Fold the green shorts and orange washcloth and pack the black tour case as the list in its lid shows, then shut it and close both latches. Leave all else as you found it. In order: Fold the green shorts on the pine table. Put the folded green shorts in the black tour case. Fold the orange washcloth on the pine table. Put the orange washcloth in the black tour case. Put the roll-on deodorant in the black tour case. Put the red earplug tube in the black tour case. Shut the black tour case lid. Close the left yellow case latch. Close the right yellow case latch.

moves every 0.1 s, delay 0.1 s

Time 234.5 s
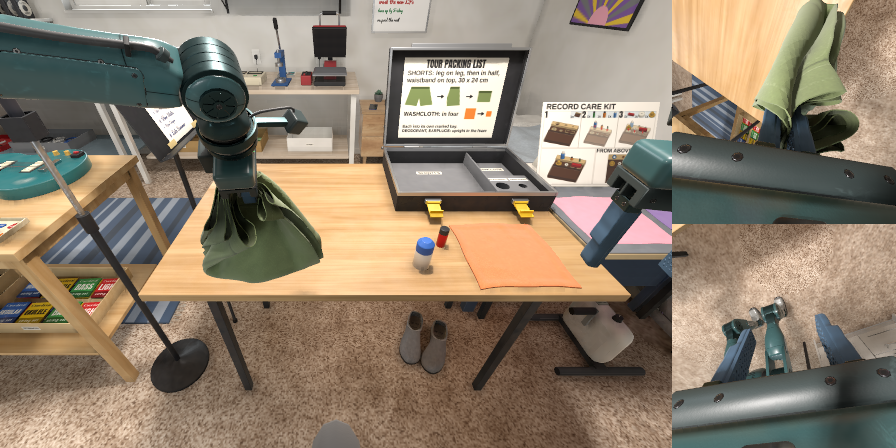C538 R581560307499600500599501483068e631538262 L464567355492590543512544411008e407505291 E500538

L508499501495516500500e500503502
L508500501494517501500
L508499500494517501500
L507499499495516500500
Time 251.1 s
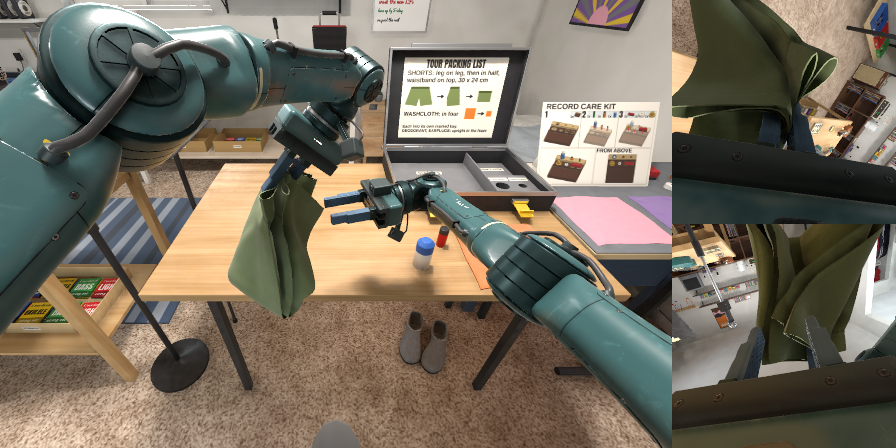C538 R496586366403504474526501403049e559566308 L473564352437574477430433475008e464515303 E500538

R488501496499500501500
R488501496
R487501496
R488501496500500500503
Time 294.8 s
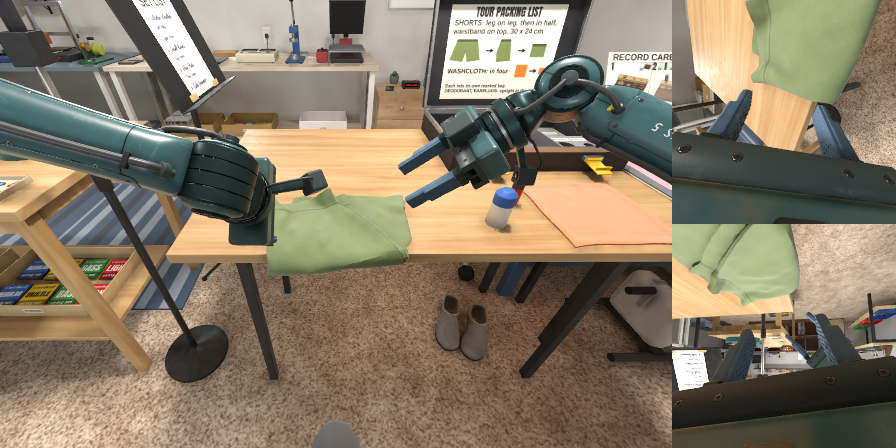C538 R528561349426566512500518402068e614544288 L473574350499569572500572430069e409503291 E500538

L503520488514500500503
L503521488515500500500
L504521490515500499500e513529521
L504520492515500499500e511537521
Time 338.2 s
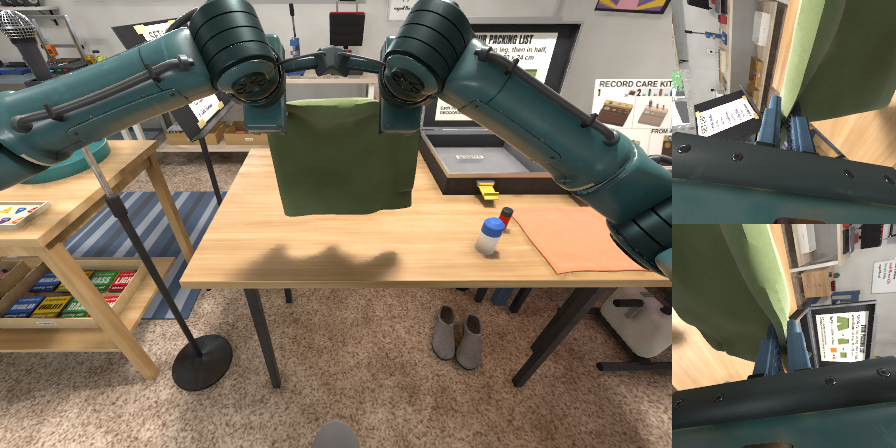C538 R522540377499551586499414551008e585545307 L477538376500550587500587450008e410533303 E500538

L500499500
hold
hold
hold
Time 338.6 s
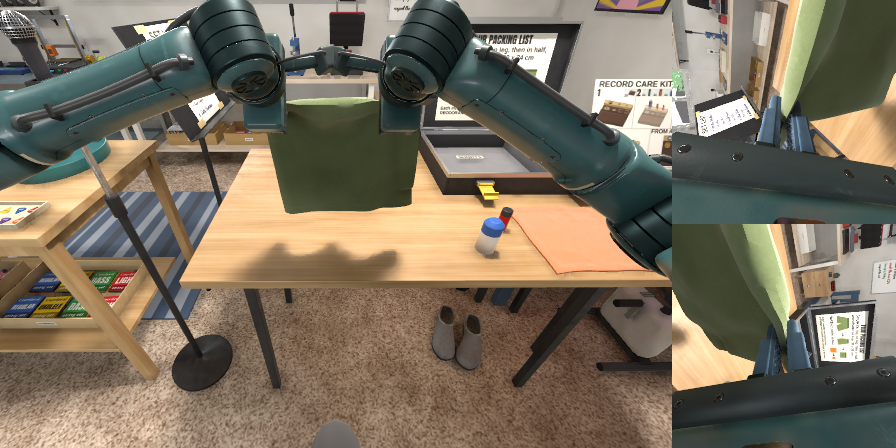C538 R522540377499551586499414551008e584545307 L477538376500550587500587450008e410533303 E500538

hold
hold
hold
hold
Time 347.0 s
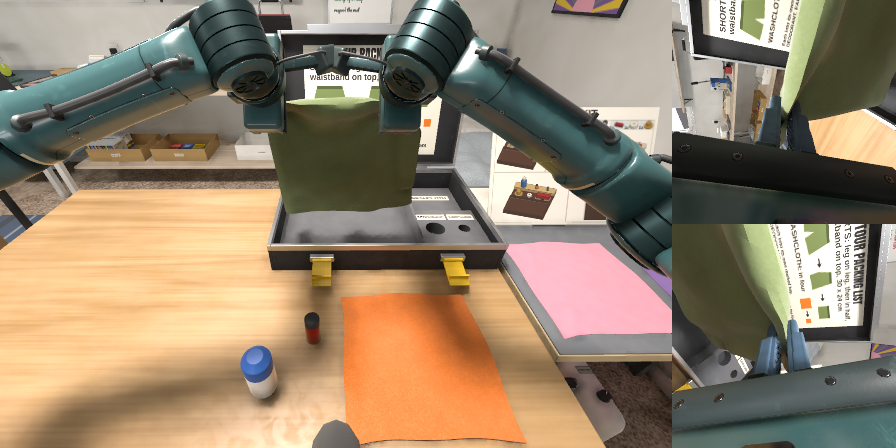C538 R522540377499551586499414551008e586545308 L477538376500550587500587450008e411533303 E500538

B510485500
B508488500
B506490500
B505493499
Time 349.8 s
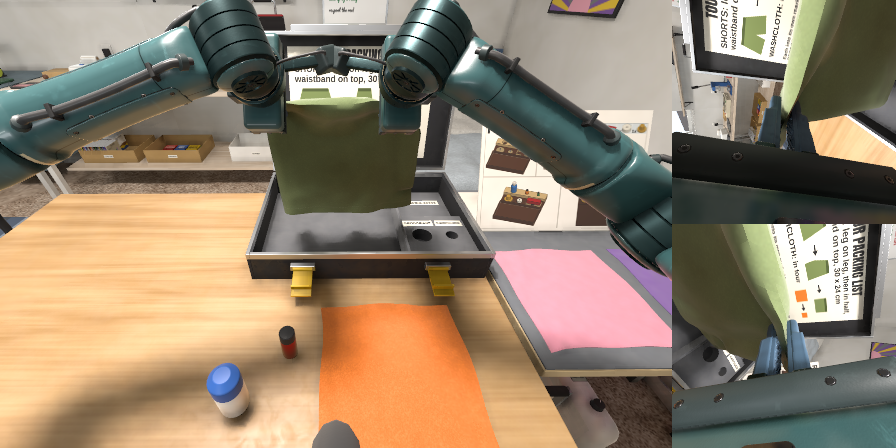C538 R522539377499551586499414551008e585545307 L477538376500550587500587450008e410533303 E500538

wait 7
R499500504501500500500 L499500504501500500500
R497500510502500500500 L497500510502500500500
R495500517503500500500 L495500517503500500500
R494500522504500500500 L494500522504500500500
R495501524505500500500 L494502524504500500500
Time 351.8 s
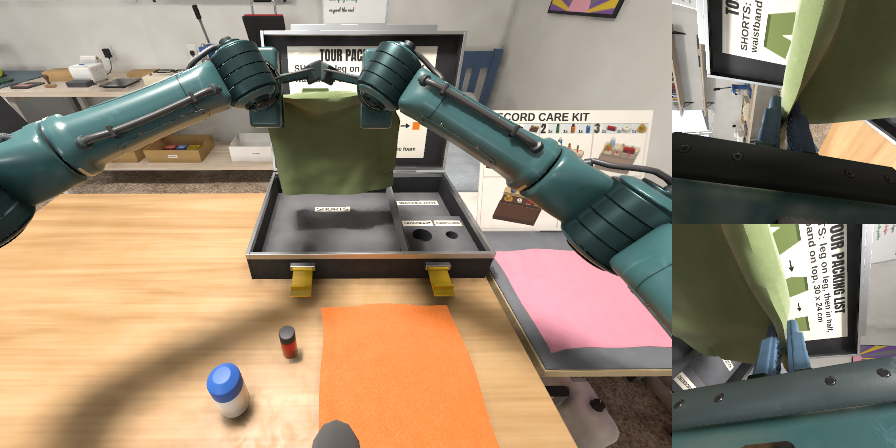C538 R517542401499536593500407536008e574548310 L471541401500536593500593464008e414539305 E500538

R499505523506500500500 L500506523506500500500
R500506523506500501500 L500507524506500499500e512504505
R501507523506500501500 L500508523506500499500
R500508523506500500500 L500508523506500500500
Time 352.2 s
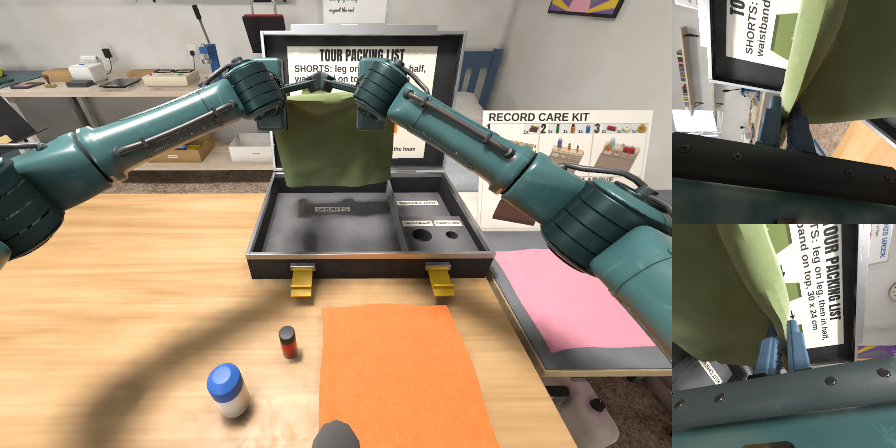C538 R516545411499529596500404529008e570549311 L471544411499529596500596471008e418541307 E500538

R500510523506500500500 L500511522506500500500
R500511521506500500500 L500511521506500500500
R501512518506500500500 L500512518506500500500
R500512515506500500500 L501512515506500500500
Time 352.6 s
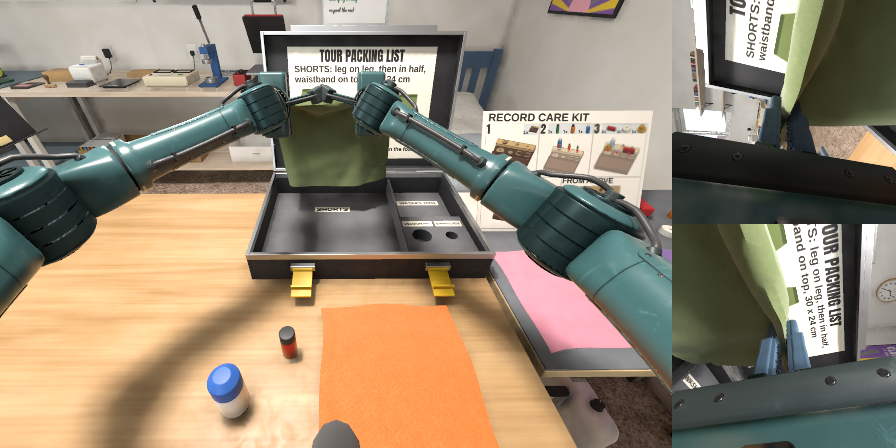C538 R516550421499521598500402521008e564551311 L471548421499521598500598479008e425545309 E500538

R500514513505500500500 L500514513505500500500
R500516511504500500500 L500516511504500500500
R500519509503500500500 L500519509503500500500
R500521508503500500500 L500521508503500500500
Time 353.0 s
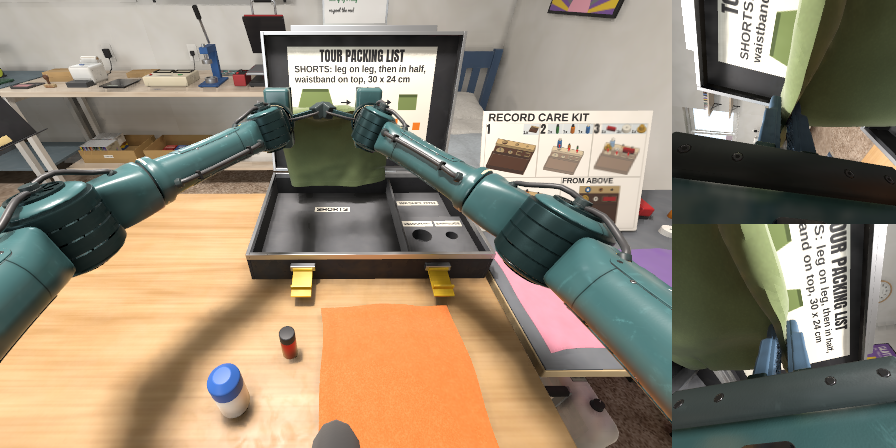C538 R516556427499515599500401515008e558554311 L471555427499515599500599485008e430550310 E500538

R500522507503500500500 L500522506
R501518505 L500519504502500500500
R500512502 L500512502
R500506500501500500500 L500506501
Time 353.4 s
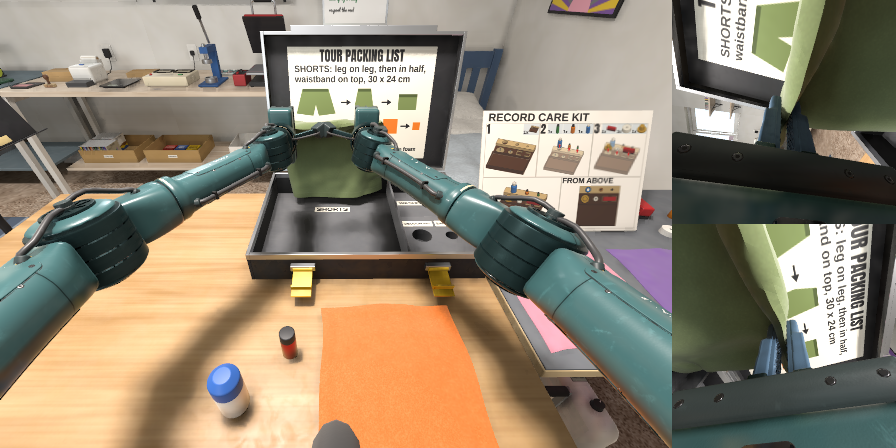C538 R516565430499512599499401512008e553557310 L471564429500512599500599488008e434555309 E500538

L499502500501499500500
hold
hold
hold
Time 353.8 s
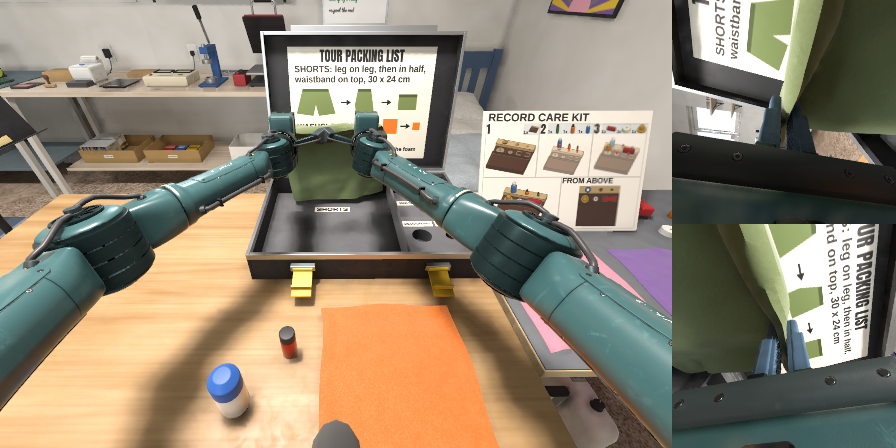C538 R516567430499511599499401511008e553558310 L471566430499511599500599489008e435556309 E500538

hold
L500498500
R500498500
R500498499501500501500 L500498500
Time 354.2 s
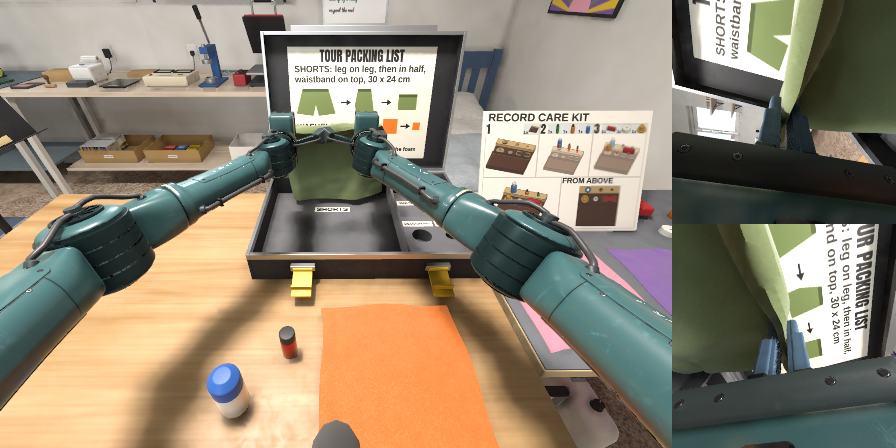C538 R516567430499511599499401511008e553558310 L471565430499511599500599489008e435556309 E500538

hold
R500500500
hold
hold
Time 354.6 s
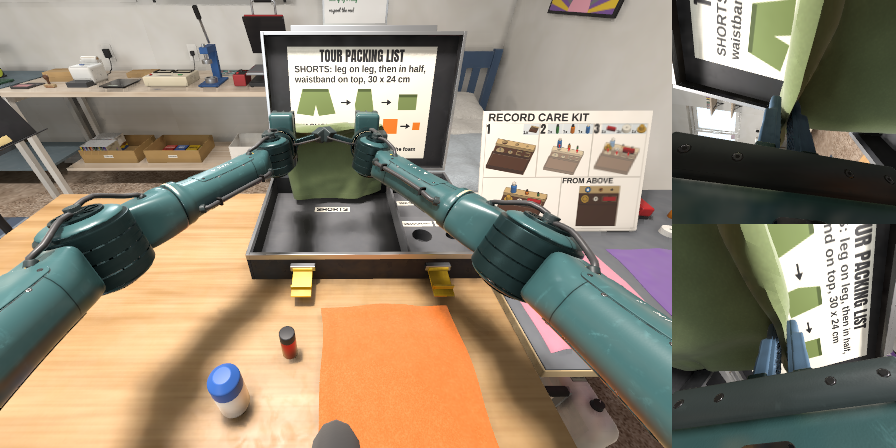C538 R516567430499510599500401510008e553558310 L471565430499511599500599489008e435556310 E500538

hold
hold
hold
hold
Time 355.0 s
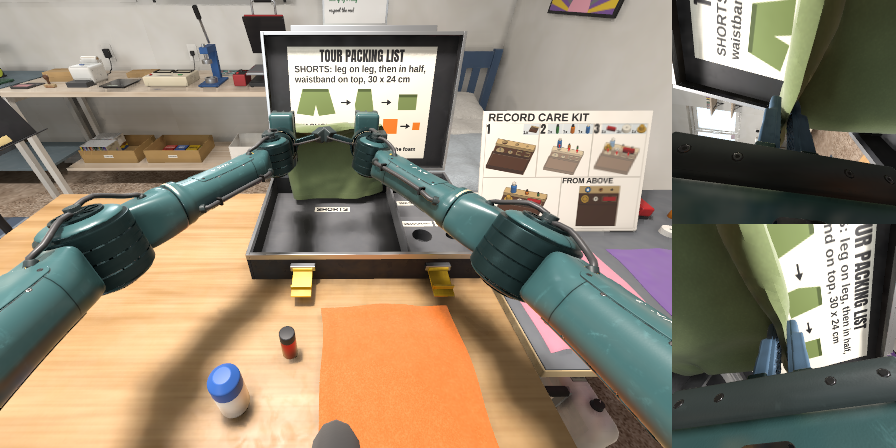C538 R516567430499510599500401510008e553558310 L471565430499511599500599489008e435556310 E500538

hold
hold
hold
hold
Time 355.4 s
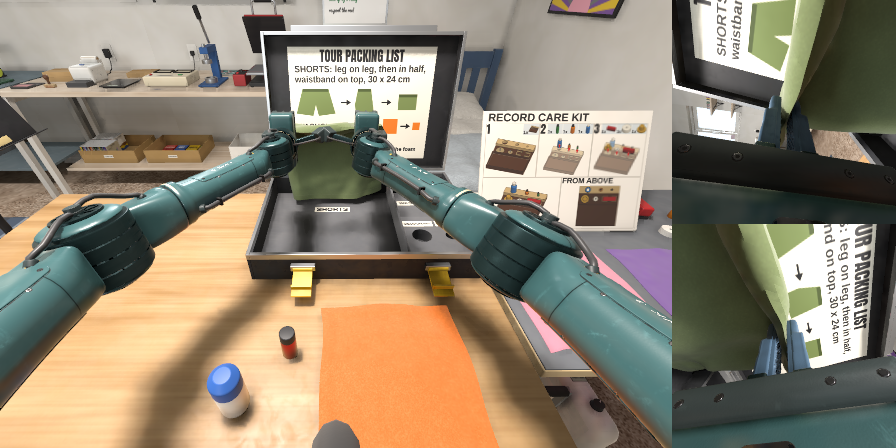C538 R516567430499510599500401510008e553558310 L471565430499511599500599489008e435556310 E500538

hold
hold
hold
hold
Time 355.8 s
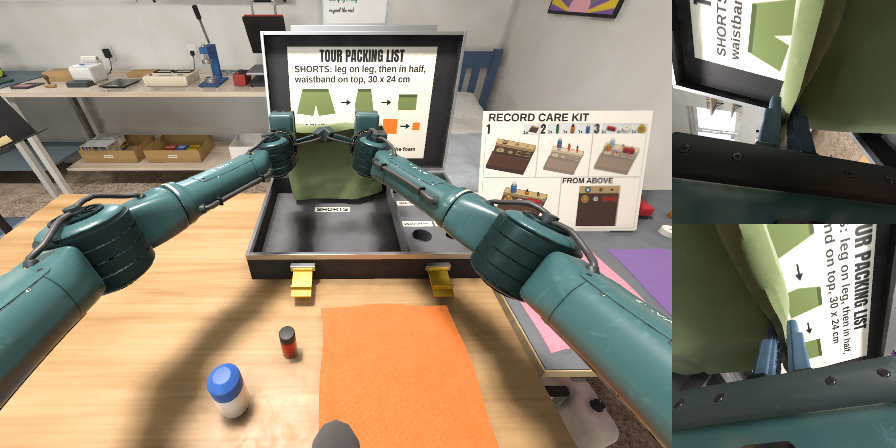C538 R516567430499510599500401510008e553558310 L471565430499511599500599489008e435556310 E500538

hold
hold
hold
hold
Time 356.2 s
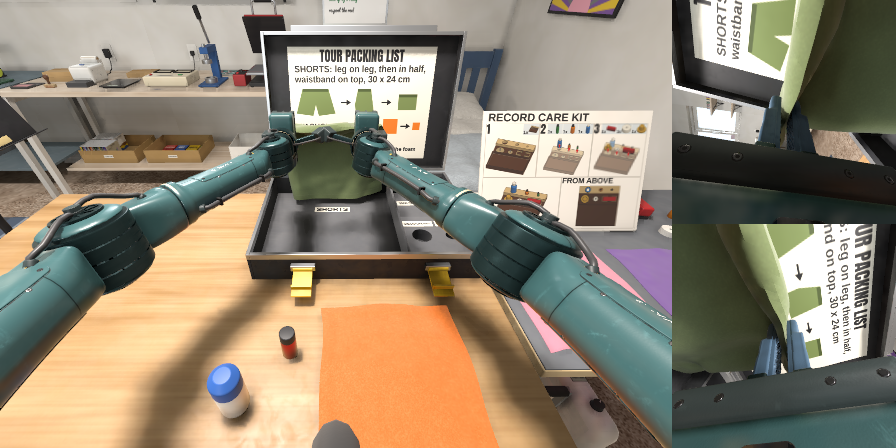C538 R516567430499510599500401510008e553558310 L471565430499511599500599489008e435556310 E500538

hold
R500502499 L500502499
R500505499 L500505499500500499500
R500508498499501499500 L499508498
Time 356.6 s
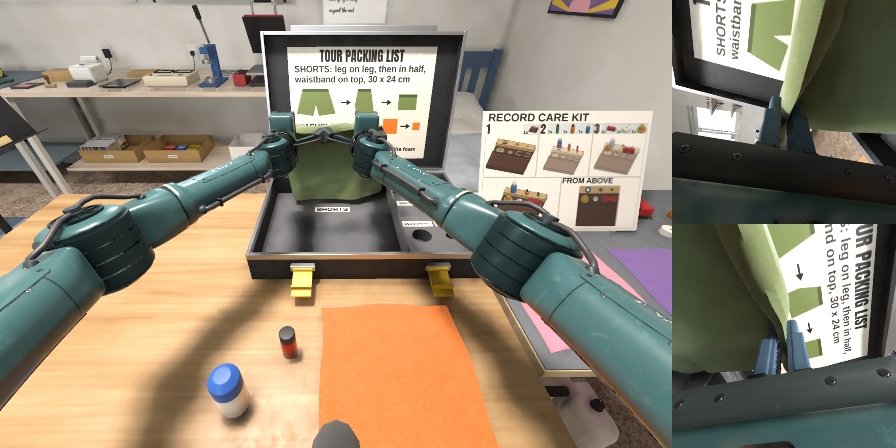C538 R516567430499510599500401510008e553559310 L471566430499511599500599489008e435556310 E500538

R500510497 L499509496499501499500
R499510495498500500500 L499509493498501500500
R501508493498500500500 L500508492498500500500
R501505490498500500500 L501507490498500500500
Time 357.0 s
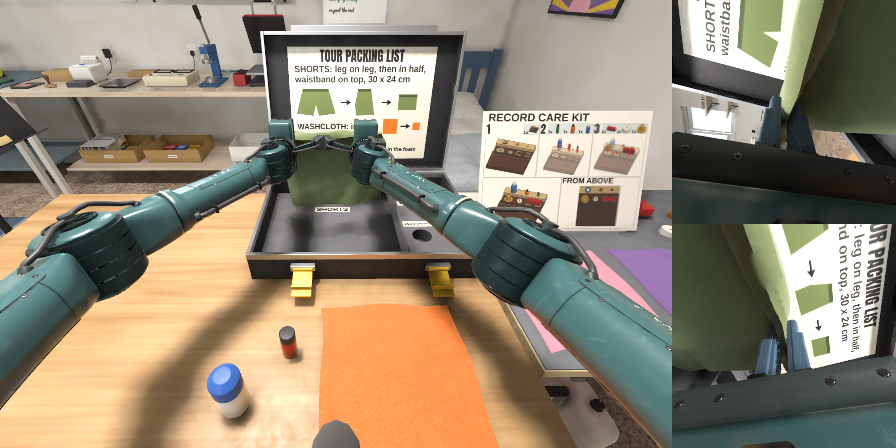C538 R516571428500513599500401513008e554561309 L471570428500513599501599487008e433558309 E500538

R501506488497500500500 L500505489498500500500e487499498
R499506488497500500500e515503499 L499505488497500500500
R500506489497500500500 L500505488497500500500
R500505489496500500500 L500505489496500500500
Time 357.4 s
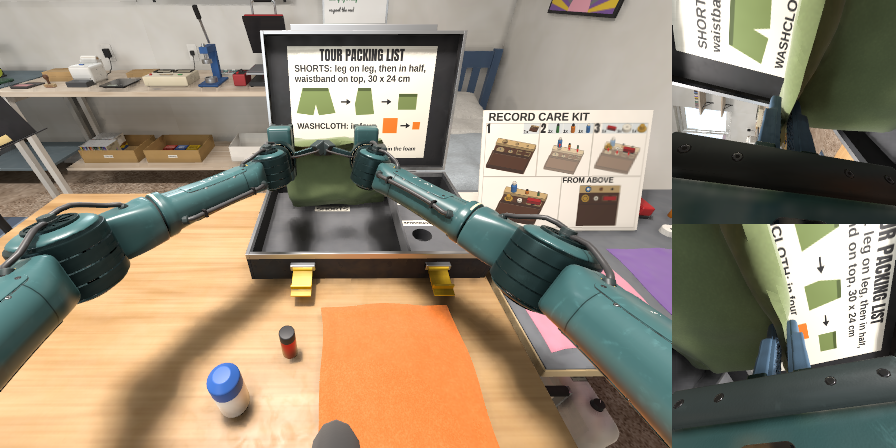C538 R516573423500517599499401517008e560563309 L471572423500517599501599483008e428558308 E500538

R500506489496500500500 L500506489496500500500
R500506489496500500500 L500505489496500500500
R500506489496500500500 L500507489496500500500
R500505492497500500500 L500505492
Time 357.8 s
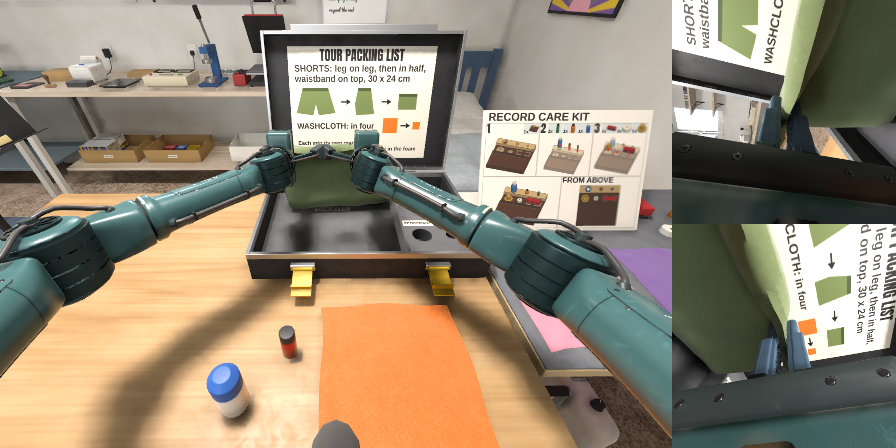C538 R516576418500523597499403523008e564564308 L471574418500523597501597477008e424558307 E500538

R500503495 L500503494498500500500
R500502497499500500500
hold
hold
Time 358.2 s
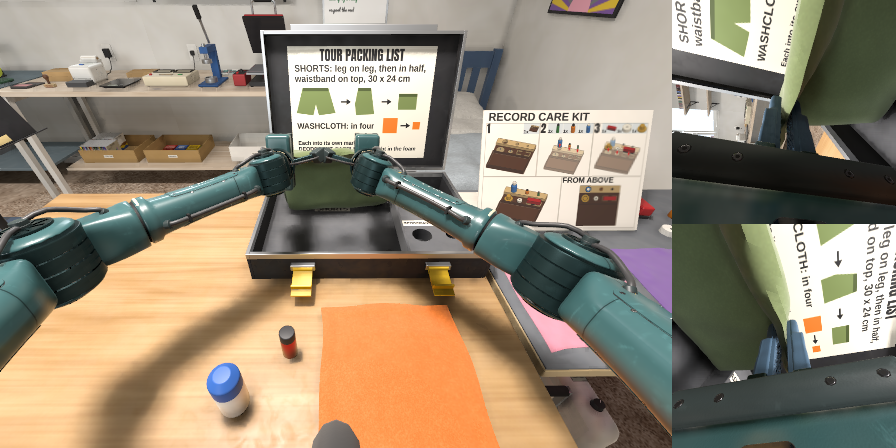C538 R516577416500526597499403526008e566565308 L471576416500526597501597474008e422559306 E500538

hold
R500499500
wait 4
R500503498498500500500 L500503498498500500500
R500507496496500500500 L500507496496500500500
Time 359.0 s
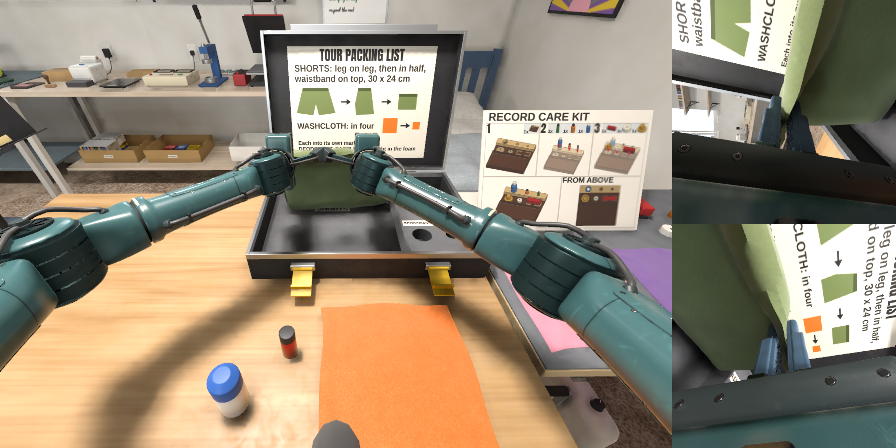C538 R516577416500526597499403526008e566565308 L471576416500526597501597474008e422559306 E500538

R500512493494499500500 L500512493494500500500
R500516491491499500500 L501516491492500500500
R500517489490500501500 L501518489490500501500
R500517488490500501500 L500518488490500501500
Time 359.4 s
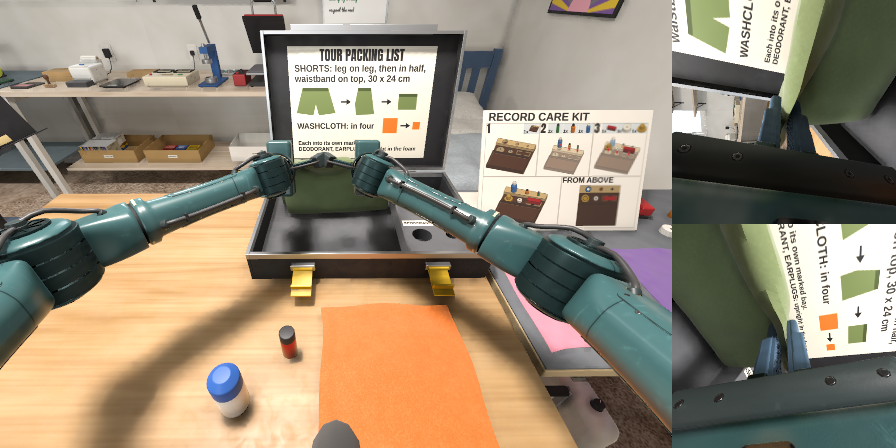C538 R516583413499536593499407536008e568565308 L471582413499536593501593464008e421559306 E500538

R500517487489500500500 L499517488489500500500
R500517487488500500500 L500517487488500500500
R499516486488500500500 L500516486488500500500
R500516486488500500500 L500515486488500500500
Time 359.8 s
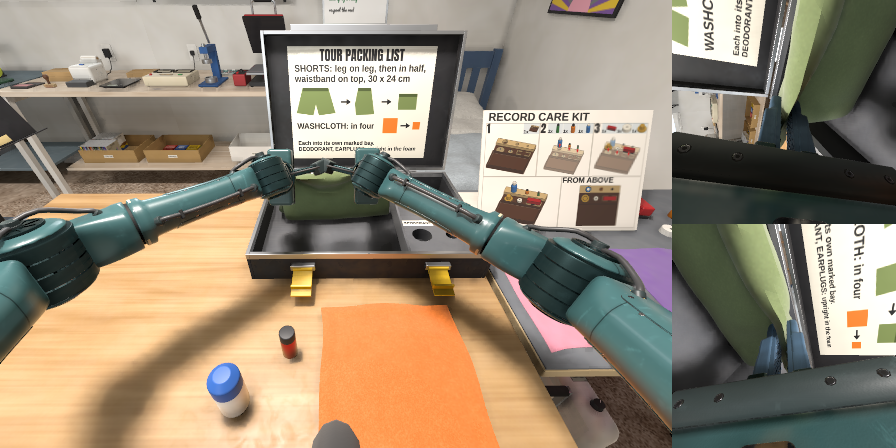C538 R516590408499551586500414551008e569566307 L471589407499550586500586450008e420558306 E500538

R500516486487500500500 L500515486488500500500
R500516485487500500500 L500515485487500500500
R500515485488499500500 L500516485487500500500
R500516485488499500500 L500515485488500500500
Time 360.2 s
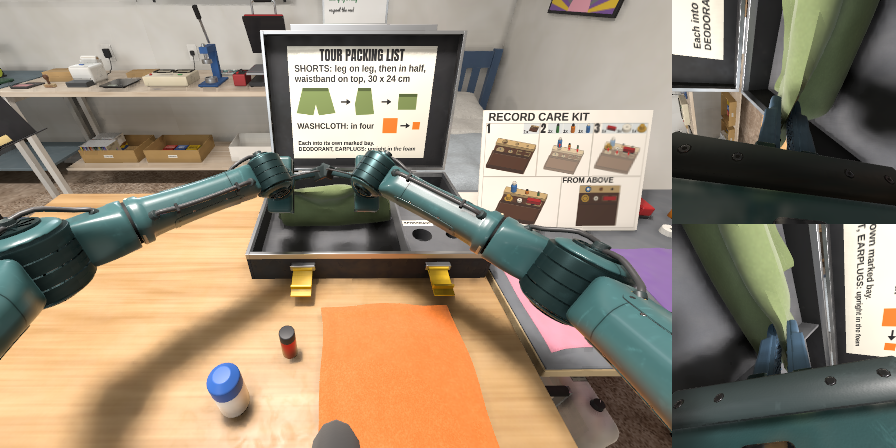C538 R516598401499567574499426567008e569566307 L471597400499567574501574433008e419558306 E500538

R500516486488500500500 L501516485488500500500
R499516486488500500500 L500516486488500500500
R500515485488500500500 L500516485488500500500
R500515485488500500500 L500515485488500500500e502498501
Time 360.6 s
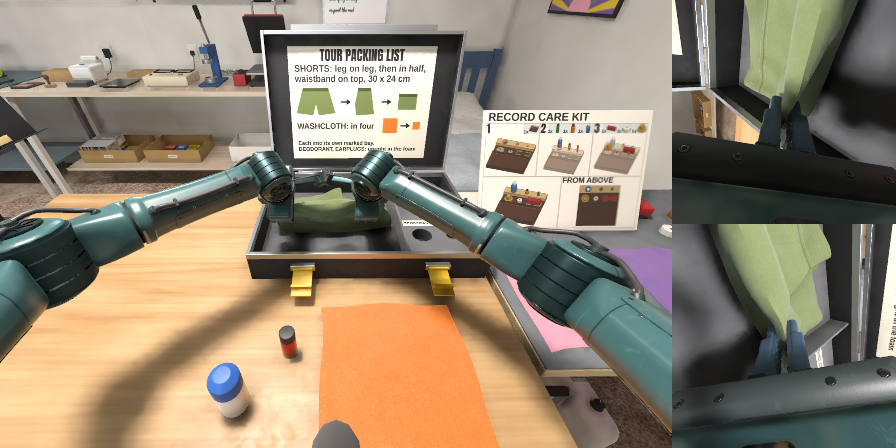C538 R516604395499578563499437578008e569567307 L471602395500577563501563423008e420558306 E500538

R500511489491500500500 L500511489491500500500
R500508492493500500500 L499507493494500500500
R500504496 L500504496496500500500
hold
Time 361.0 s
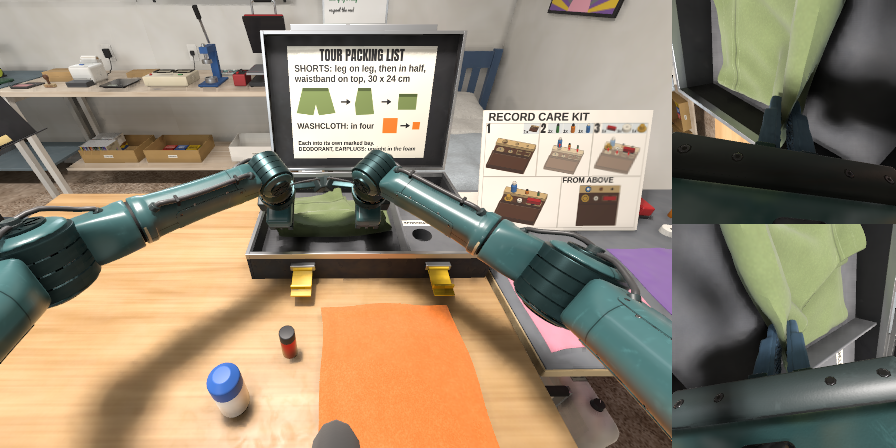C538 R517608391499585553499447585008e568567307 L471607391500584554501554416008e420558306 E500538

hold
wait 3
R499501500 L500501500
hold
R500501500 L499501500
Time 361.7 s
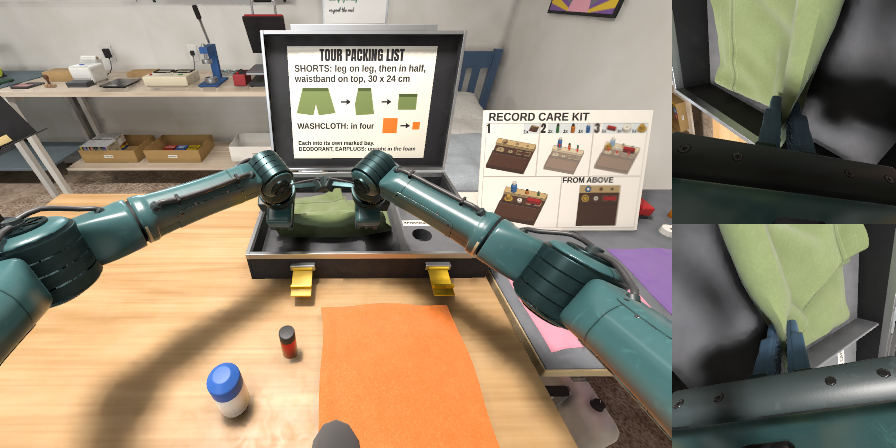C538 R516608391499585553499447585008e567567307 L471607390500585553501553415008e421558306 E500538

hold
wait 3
R500501498499500500500 L500502498499500500500
R500503497498500500500 L500503496498500500500
R500504496497500500500 L500504495497500500500
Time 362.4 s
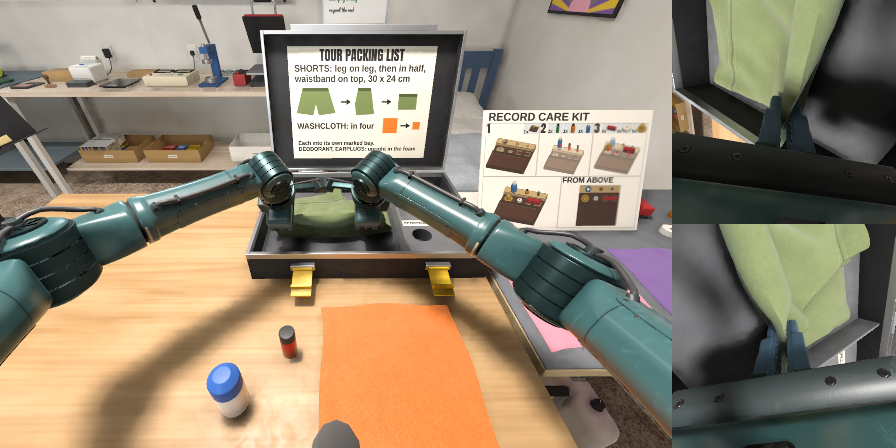C538 R517609391499585553499447585008e567567307 L471607390500585553501553415008e421558306 E500538

R500504495497500500500 L500504496497500500500
R500504494497500500500 L500504495497500500500
R500505495497500500500 L500504495497500500500
R499505495497500500500 L499504495497500500500
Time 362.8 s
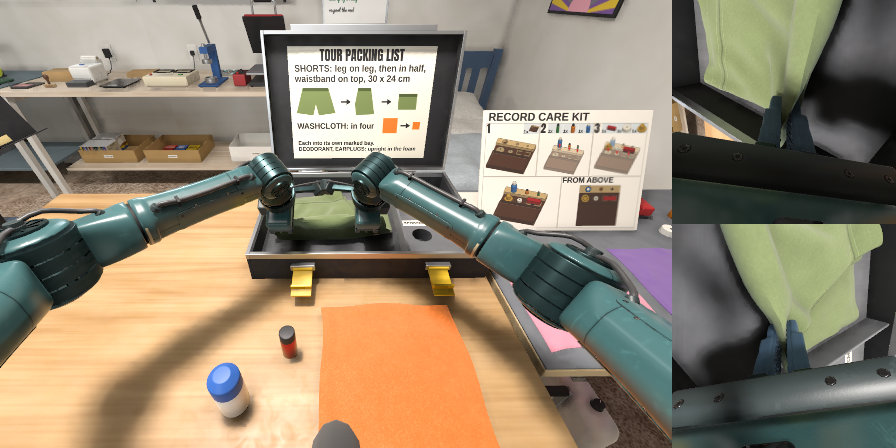C538 R517610388499587549499451587008e567568307 L471609388500587549501549413008e421559306 E500538

R499504495497500500500 L499504495497500500500
R500504495497500500500 L500504494497500500500
R500504495497500500500 L500505494497500500500
R500505495497500500500 L500505495497500500500
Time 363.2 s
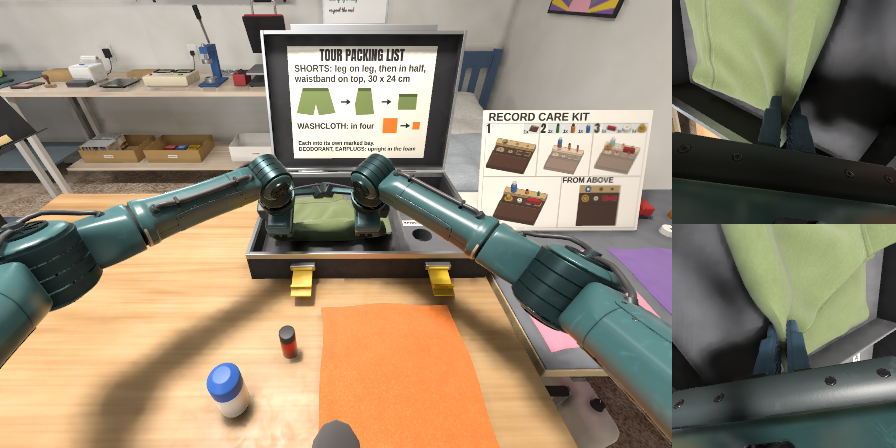C538 R517612386499589546499454589008e567568307 L471611386500589546501546411008e420559306 E500538

R500505495497500500500 L500504495497500500500
R500504495497500500500 L500504495497500500500
R500504495496500500500 L500504495496500500500
R499504495496500500500 L499504495496500500500
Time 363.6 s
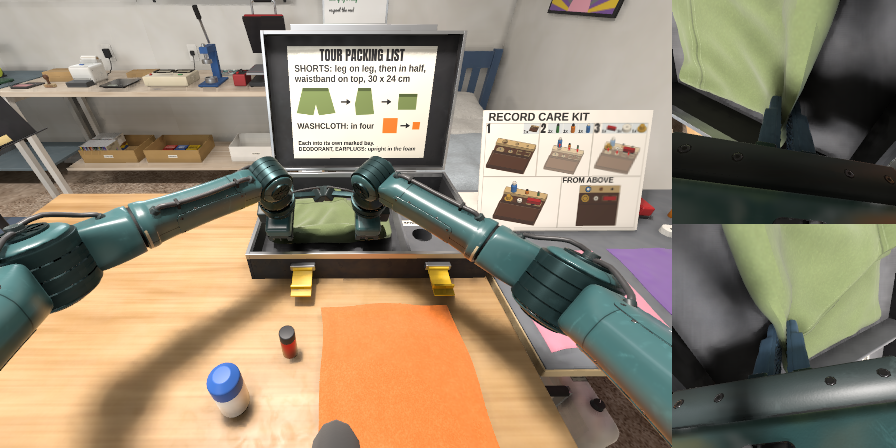C538 R517614384500591542499458591008e567569306 L471613384500591542501542409008e420560306 E500538

R500504495497500500500 L500504495497500500500
R500504494497500500500 L500504495497500500500
R500504494497500500500 L500504494496500500500
R500504495496500500500 L500504494496500500500
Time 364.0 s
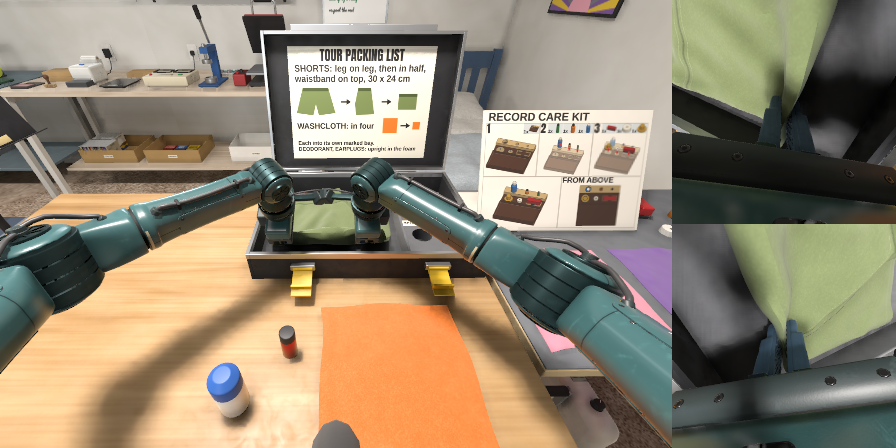C538 R517616382500593538499462593008e567570306 L471614382500592538501538408008e421560306 E500538

R500504495496500500500 L500504495497500500500
R500504495497500500500e501498500 L500504495497500500500
R500504495497500500500 L500504495497500500500
R500503497
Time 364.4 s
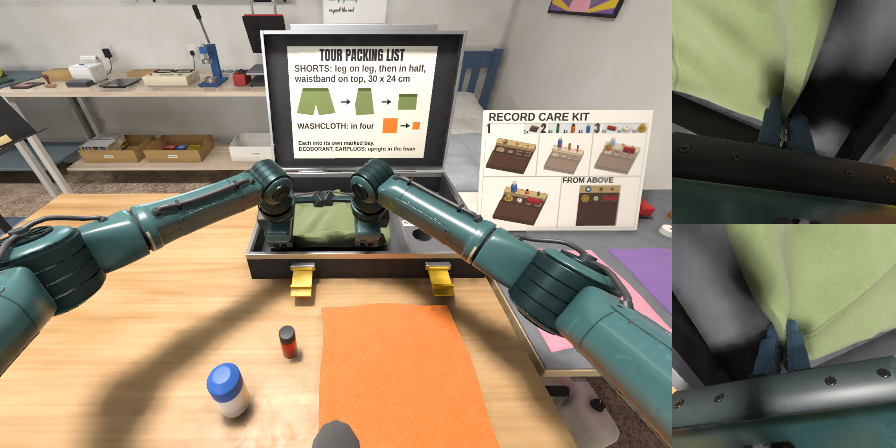C538 R516618380500594534499466594008e567570306 L471616380500594534501534406008e421561305 E500538

L500502498
hold
R500501498
hold
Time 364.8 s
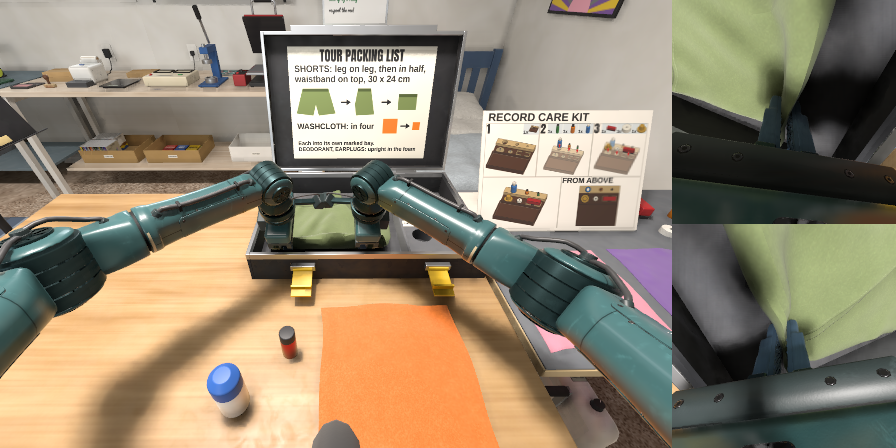C538 R516618380500594533499467594008e567570306 L471617379500594533501533406008e421561305 E500538

hold
R500500497498500500500 L500500497498500500500
R500500495498500500510 L500499495497500500511
R500499495497500500500 L500498495
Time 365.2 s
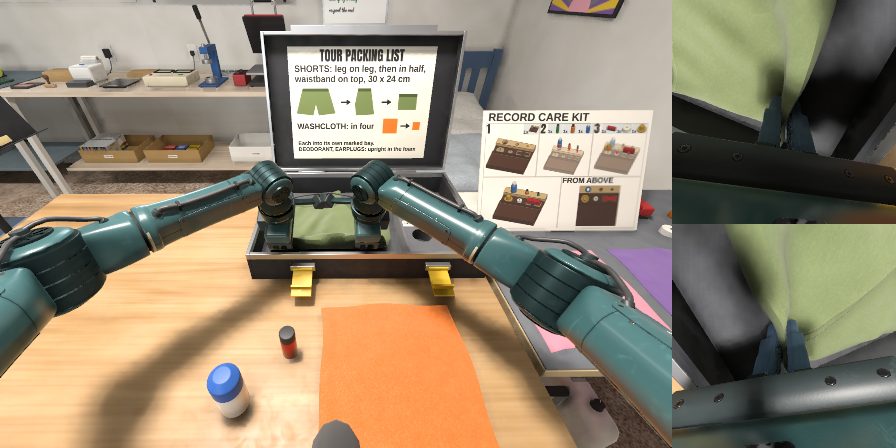C538 R516618379500595532499468595008e567570306 L471616378500595532501532405009e421561305 E500538

R500498495497501500515 L500498496498500500514
R500496496498501500500 L499497496498500500500
R500497496498500500512 L500497496498500500511
R501498495498500500500 L500497495498500500500
